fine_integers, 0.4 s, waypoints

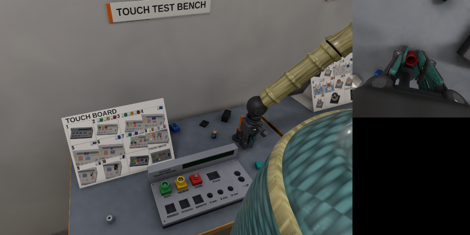R 590 -401 27, 7 -2 -100, 16 99 -1, 26. Base. Camera 48 269 799, 70 -37 -61, -48 -88 -1
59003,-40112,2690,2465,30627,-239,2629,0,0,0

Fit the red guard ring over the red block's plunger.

58985,-40037,3542,2477,30648,-160,0,0,2,-8
